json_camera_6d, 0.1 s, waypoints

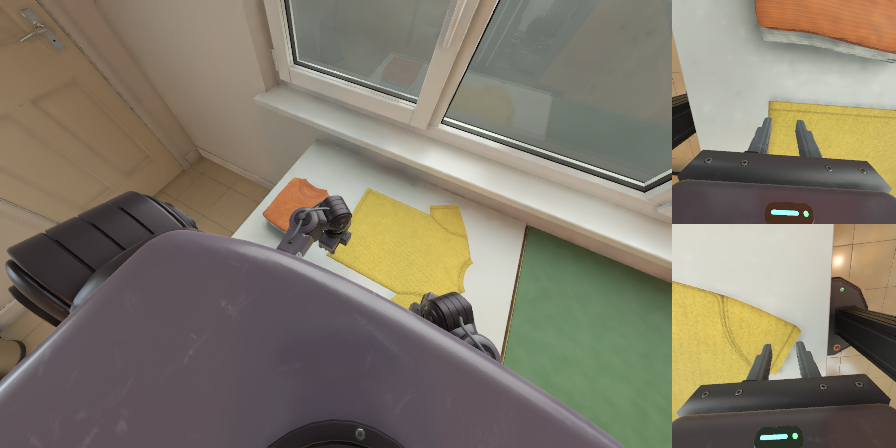R 221 272 625, -1 47 88, -50 76 -41, 34. L -2 69 731, 0 47 88, 50 -77 40, 34. Base. Camera 737, 0 -47 -88
{"right": {"position": [0.221, 0.272, 0.625], "rotation": [0.864, 0.446, -0.233, -0.503, 0.761, -0.410], "gripper": 0.034}, "left": {"position": [-0.002, 0.069, 0.731], "rotation": [-0.865, -0.444, 0.234, 0.501, -0.765, 0.403], "gripper": 0.034}, "base": [0.000, 0.000, 0.000]}

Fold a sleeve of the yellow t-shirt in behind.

{"right": {"position": [0.222, 0.274, 0.628], "rotation": [0.864, 0.446, -0.233, -0.503, 0.761, -0.410], "gripper": 0.034}, "left": {"position": [-0.003, 0.072, 0.735], "rotation": [-0.865, -0.444, 0.233, 0.502, -0.765, 0.403], "gripper": 0.034}, "base": [0.000, 0.000, 0.000]}
